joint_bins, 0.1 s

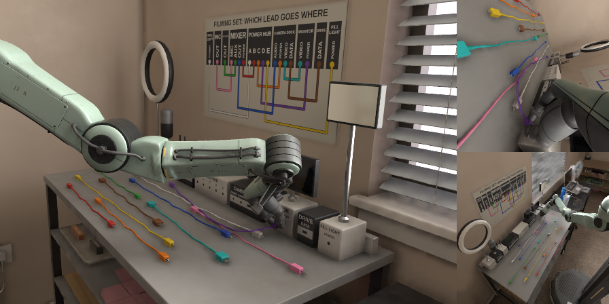R joints 34 50 45 49 -99 -139, 733 -238 844, 55 10 -83, -17 98 0, 0, tips 19 42 148, 22 70 150, 8 53 76, -14 52 68. Torso joints 563. Base. Camera 209 -1006 1217, 44 87 -22, 89 -45 3

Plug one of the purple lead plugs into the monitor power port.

128 130 124 128 130 127 0 128 128 128 128 128 128 128 128 128 128 128 128 128 128 128 128
